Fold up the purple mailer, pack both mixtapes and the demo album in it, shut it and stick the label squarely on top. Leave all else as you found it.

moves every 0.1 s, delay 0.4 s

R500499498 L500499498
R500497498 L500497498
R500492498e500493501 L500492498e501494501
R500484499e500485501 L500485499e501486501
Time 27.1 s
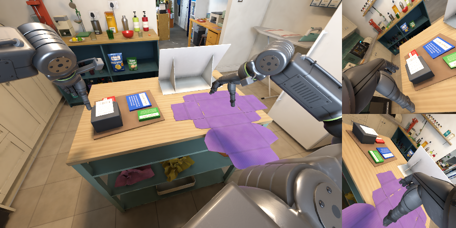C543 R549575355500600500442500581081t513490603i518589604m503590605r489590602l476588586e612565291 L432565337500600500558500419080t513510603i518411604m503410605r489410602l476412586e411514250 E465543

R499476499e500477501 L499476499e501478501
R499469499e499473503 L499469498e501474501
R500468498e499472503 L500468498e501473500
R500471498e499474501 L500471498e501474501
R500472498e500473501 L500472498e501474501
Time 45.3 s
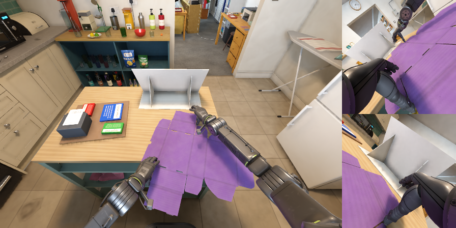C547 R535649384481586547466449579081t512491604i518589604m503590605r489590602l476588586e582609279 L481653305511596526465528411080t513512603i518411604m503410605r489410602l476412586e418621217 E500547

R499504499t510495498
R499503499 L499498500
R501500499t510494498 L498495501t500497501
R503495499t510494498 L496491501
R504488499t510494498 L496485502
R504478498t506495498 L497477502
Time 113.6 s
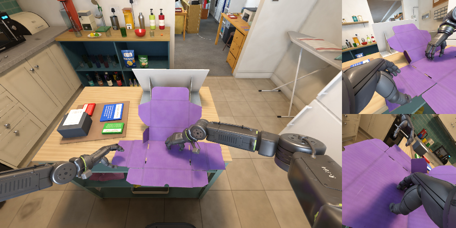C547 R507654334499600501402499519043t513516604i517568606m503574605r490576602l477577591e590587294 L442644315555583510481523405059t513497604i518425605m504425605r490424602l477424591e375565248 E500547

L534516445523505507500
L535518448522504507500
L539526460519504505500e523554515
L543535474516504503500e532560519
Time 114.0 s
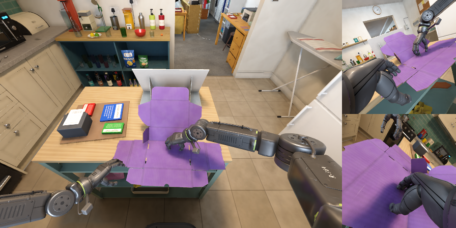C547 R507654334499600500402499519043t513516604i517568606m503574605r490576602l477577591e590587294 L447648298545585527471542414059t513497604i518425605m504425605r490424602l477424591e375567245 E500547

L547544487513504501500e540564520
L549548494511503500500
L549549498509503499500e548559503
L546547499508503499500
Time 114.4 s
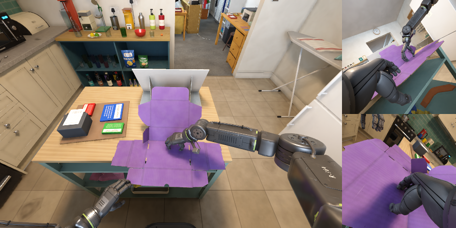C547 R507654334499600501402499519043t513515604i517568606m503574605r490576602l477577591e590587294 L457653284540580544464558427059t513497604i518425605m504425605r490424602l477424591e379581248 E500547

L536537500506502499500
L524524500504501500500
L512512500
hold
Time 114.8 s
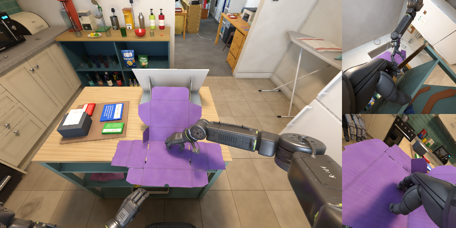C547 R507654334499600500402499519044t513515604i517569606m503575605r490576602l477577591e590587294 L474669279542572555460570440059t513497604i518425605m504425605r490424602l477424591e393602253 E500547

hold
hold
hold
hold
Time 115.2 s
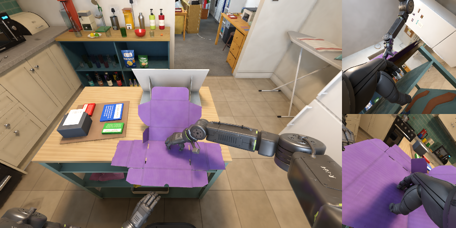C547 R506654334499600500402499519044t513515604i517569606m503575605r490576602l477577591e589587294 L484679279544568559460574445059t513497604i518425605m504425605r490424602l477424591e404613252 E500547

hold
L501500500e496501486
Le494503471
Le493503458
Le496503454
Le499503453
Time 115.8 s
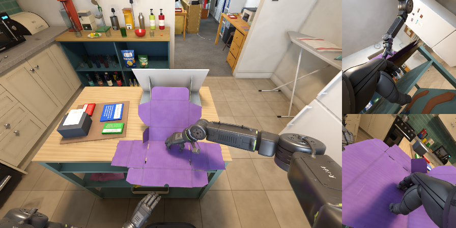C547 R506654334499600500402499519044t513515604i517569606m503575605r490576602l477577591e589587294 L484679279544568559460573445059t513497604i518425605m504425605r490424602l477424591e404613252 E500547

Le503503453
Le506503454
Le510503455
Le514503456
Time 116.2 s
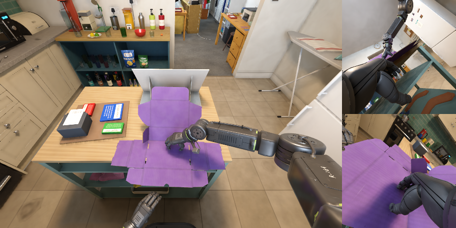C547 R507654335499600501402499519044t513515604i517569606m503575605r490576602l477577591e589587295 L484679280544568559460573445059t513497604i518425605m504425605r490424602l477424591e403614241 E500547

Le517502458
Le519502461
Le521502463
Le523502466
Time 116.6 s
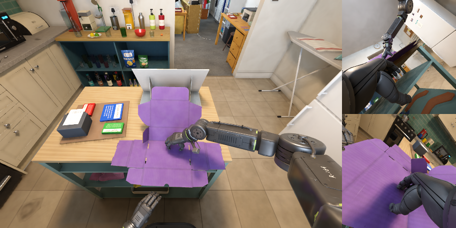C547 R507654335499600500402499519044t513515604i517569606m503575605r490576602l477577591e589587295 L484679280544568559460573445059t513497604i518425605m504425605r490424602l477424591e404614226 E500547

Le525501468
Le527501470
L500500502e525501476
L500501507e519503487
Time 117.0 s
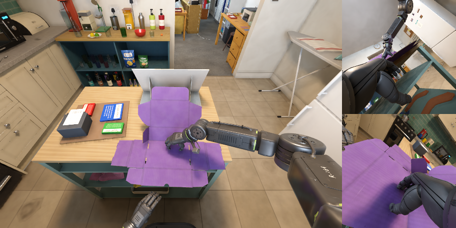C547 R506654335499600501402499519044t513515604i517569606m503575605r490576602l477577591e589587295 L484679280544568559460573445059t513497604i518425605m504425605r490424602l477424591e410615213 E500547

L501501515e512505500
L501500527e506509514
L501495532e501508516
L501484523499499501500
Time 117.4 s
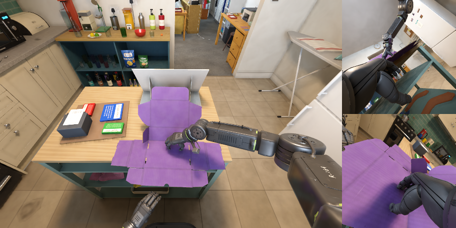C547 R506654335499600501402499519044t513515604i517569606m503575605r490576602l477577591e589587295 L484679280544568559460573445059t513497604i518425605m504425605r490424602l477424591e418616203 E500547

L502471508497498502500
L502459495495495503500
L502451493494493505500
L503446499493491505500
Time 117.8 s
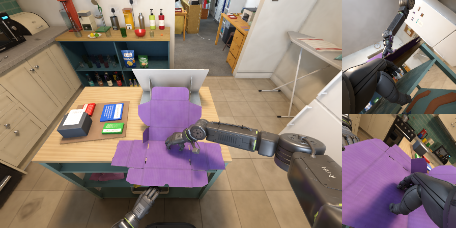C547 R506654335499600501402499519045t513515604i517570606m503575605r490576602l477577591e589587295 L484679288544568559460573445059t513497604i518425605m504425605r490424602l477424591e421618205 E500547

L504445509492490506500
L505449522490490506500
L505457531488490507500
L504466537486491508500r499496500
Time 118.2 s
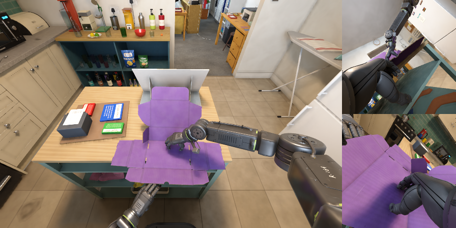C547 R507654335499600501402499519045t513515604i517570606m503575605r490576602l477577591e589587295 L484666287538574556460568438059t513497604i518425605m504425605r490425602l477424591e420614198 E500547

L503476538484493509500r499495499e531526529
L502484537481496509500r499494499l499497499e518530546
L502492535480498509500r499494499l499496499e506530559
L502499533479499510500l499496498e499527567
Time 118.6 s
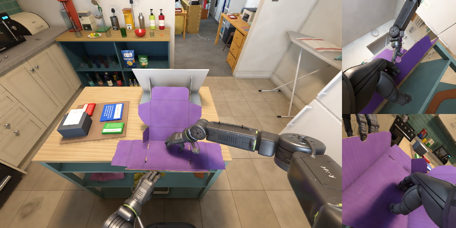C547 R507654335499600501402499519045t513515604i517570606m503575605r490576602l477577591e589587295 L485650294526582550463557426059t513497604i518425605m504425605r490427602l477425592e429613191 E500547

L502504529481500509500r499493500l499497499e497520565
L501506523485500507500l500499500e499513551
Lr499493500l500501501
L500502504498500501500r499493500
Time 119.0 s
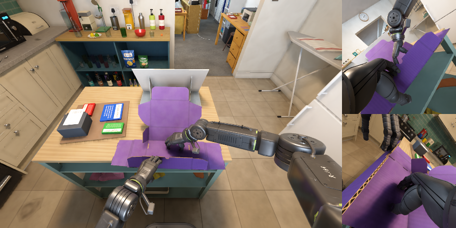C547 R506654335499600501402499519045t513515604i517572606m503575605r490576602l477577591e589587295 L485645305515593533463536414059t513497604i518425605m504424605r490426602l477423591e437622203 E500547

L499500494505500498500
L499498484511500495500r499492500
L499498476517500493500
L499500470520501491500
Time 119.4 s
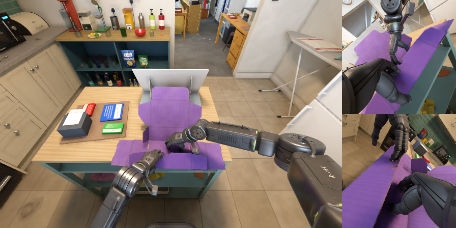C547 R506654335499600501402499519046t513515604i517572606m503575605r490576602l477577591e589587295 L485647311508598518461520410059t513497604i518425605m504425605r490426602l477422591e436627220 E500547

L495504467520502491500r500498500
L485507468514502492500
L472509471507502493500r500501500
L460508477498502495500r500502500
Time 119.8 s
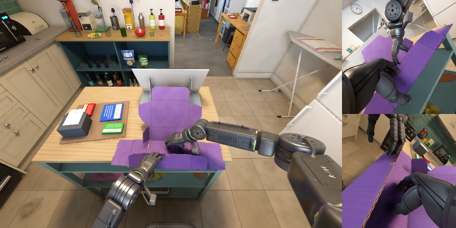C547 R506654335499600501402499519046t513515604i517572606m503575605r490576602l477577591e589587295 L485645306513594531463533413059t513497604i518425605m504425605r489420602l477424591e434625212 E500547

L459506484493502497500r500503500
L470503491493502499500r500503500
L484501496r500503500
hold
